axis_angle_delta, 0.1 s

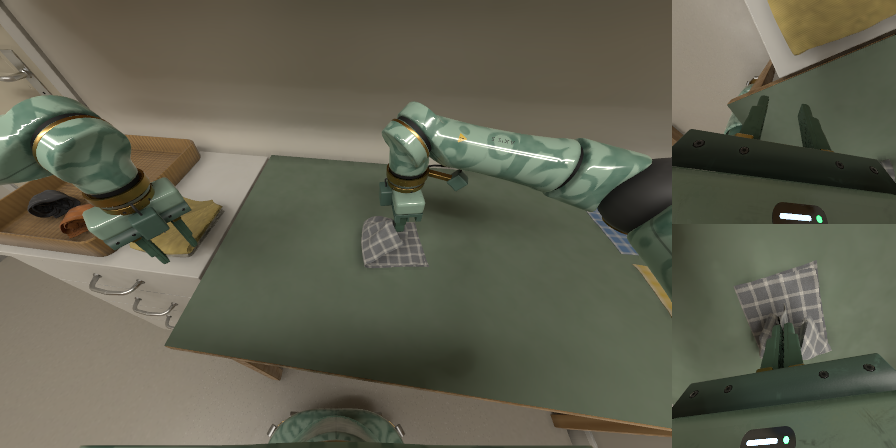R 510 -138 873, 0 -11 -99, -100 2 0, 3. L 423 293 910, -1 -1 -100, 72 -69 0, 40. Base. Head 0 50. Camera 194 0 1254, 64 0 -77, 0 -100 0

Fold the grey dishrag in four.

right position: 0.1 -1.8 -0.9; rotation: 1.00 0.02 -0.01 2.4; gripper: 0.0
left position: 0.0 0.0 0.0
base: 0.0 0.0 0.0
